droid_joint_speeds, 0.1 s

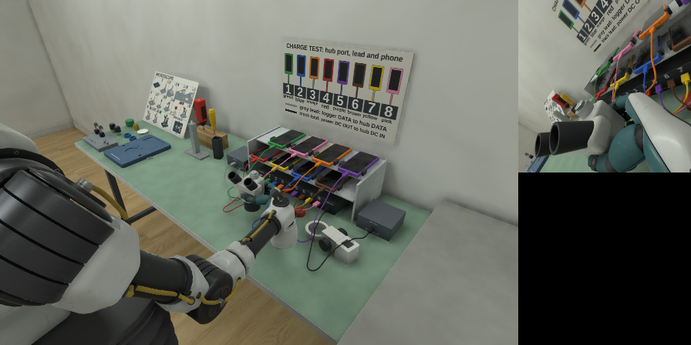R joints 29 -4 62 81 -48 -1, 612 39 865, 5 99 -10, 100 -5 0, 64, tips 14 11 125, 20 90 126, 4 91 125, -13 89 122, -28 89 109. Torso joints 359. Base. Camera -29 -479 1442, 68 51 -52, 58 -81 -4

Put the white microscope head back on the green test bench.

[0.07, 0.04, -0.38, 0.30, 0.02, -0.41, 0.49, 0.000, 0.000, 0.000, 0.000, 0.000, 0.000, 0.000, 0.000, 0.000, 0.000, 0.000, 0.000, 0.000, 0.000, 0.000, 0.000, 0.000, 0.000, 0.00]
